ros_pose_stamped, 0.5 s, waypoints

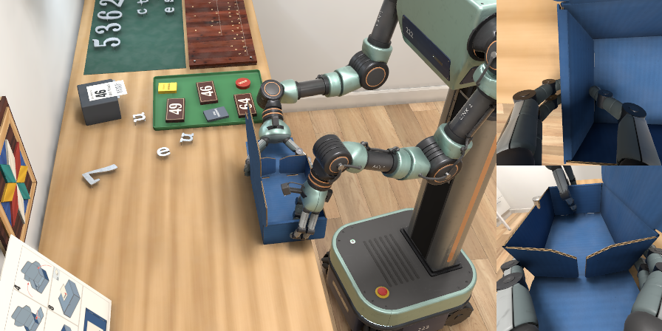R 508 6 853, 19 89 -41, 98 -20 0, 126, tips 0 -86 139, 12 91 136, -12 88 138. L 539 215 856, 31 2 -95, -24 -97 -9, 29, tips 0 23 145, 12 -23 146, -12 -22 146. Base. Camera 937 1055 1957, -22 -69 -69, -95 31 0
right_pose: {position: {x: 0.5083, y: 0.0056, z: 0.8528}, orientation: {x: -0.652, y: -0.529, z: -0.421, w: 0.343}}
right_gripper: {position: 0.1261}
right_thumb: {thumb_x: 0.0000, thumb_y: -0.0859, thumb_z: 0.1389}
right_index: {index_x: 0.0115, index_y: 0.0905, index_z: 0.1356}
right_middle: {middle_x: -0.0115, middle_y: 0.0877, middle_z: 0.1381}
left_pose: {position: {x: 0.5385, y: 0.2146, z: 0.8561}, orientation: {x: -0.979, y: 0.129, z: -0.153, w: 0.028}}
left_gripper: {position: 0.0287}
left_thumb: {thumb_x: 0.0000, thumb_y: 0.0234, thumb_z: 0.1448}
left_index: {index_x: 0.0115, index_y: -0.0230, index_z: 0.1463}
left_middle: {middle_x: -0.0115, middle_y: -0.0218, middle_z: 0.1462}
base: {forward: 0.0000, left: 0.0000, turn_left: 0.000}

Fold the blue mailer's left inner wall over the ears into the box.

right_pose: {position: {x: 0.5081, y: 0.0061, z: 0.8526}, orientation: {x: -0.652, y: -0.530, z: -0.420, w: 0.344}}
right_thumb: {thumb_x: 0.0000, thumb_y: -0.0855, thumb_z: 0.1388}
right_index: {index_x: 0.0115, index_y: 0.0891, index_z: 0.1367}
right_middle: {middle_x: -0.0115, middle_y: 0.0859, middle_z: 0.1390}
left_pose: {position: {x: 0.5369, y: 0.2197, z: 0.8530}, orientation: {x: -0.986, y: 0.089, z: -0.134, w: 0.039}}
left_gripper: {position: 0.0037}
left_thumb: {thumb_x: 0.0000, thumb_y: 0.0001, thumb_z: 0.1361}
left_index: {index_x: 0.0115, index_y: -0.0041, index_z: 0.1405}
left_middle: {middle_x: -0.0115, middle_y: -0.0037, middle_z: 0.1403}
base: {forward: 0.0002, left: 0.0000, turn_left: 0.000}
